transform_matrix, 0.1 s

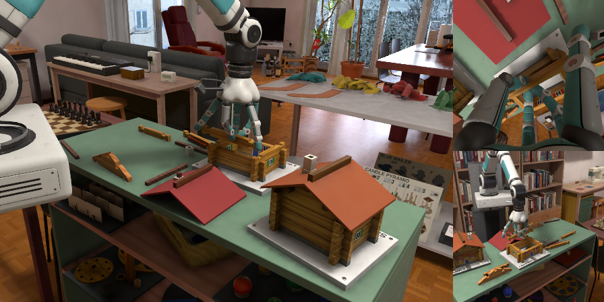R 596 85 122, -5 -1 -100, 93 36 -5, 10, tips 0 -13 146, 99 -32 140, 7 11 145, -7 10 146, -89 -29 145. Base. Camera 87 -694 470, 49 78 -39, 85 -52 3
matrix: -0.363 0.930 -0.047 0.596 0.932 0.363 -0.010 0.085 0.008 -0.048 -0.999 0.122; gripper: 0.010; thumb: 0.000 -0.013 0.146; index: 0.099 -0.032 0.140; middle: 0.007 0.011 0.145; ring: -0.007 0.010 0.146; little: -0.089 -0.029 0.145
base: 0.000 0.000 0.000

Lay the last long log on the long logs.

matrix: -0.353 0.935 -0.043 0.608 0.936 0.353 -0.017 0.074 0.000 -0.046 -0.999 0.115; gripper: 0.000; thumb: 0.000 0.003 0.136; index: 0.100 -0.033 0.140; middle: 0.002 -0.001 0.138; ring: -0.003 -0.003 0.139
